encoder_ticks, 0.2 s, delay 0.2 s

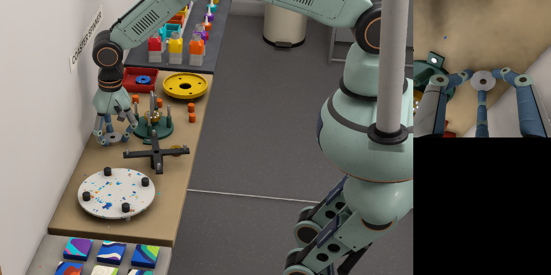R joints -18 57 69 -3 47 11, 580 203 816, 1 1 -100, 99 16 1, 42, tips 0 -28 147, 25 14 147, -26 15 147. Torso joints 291. Base. Camera -41 1542 1840, 22 -79 -57, -96 -28 2
1838,2694,2835,2018,2584,2173,42,0,-28,147,25,14,147,-26,15,147,291,0,0,2048

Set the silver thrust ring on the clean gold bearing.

1839,2674,2852,2019,2587,2154,26,0,-14,142,8,5,140,-10,6,140,291,0,0,2048
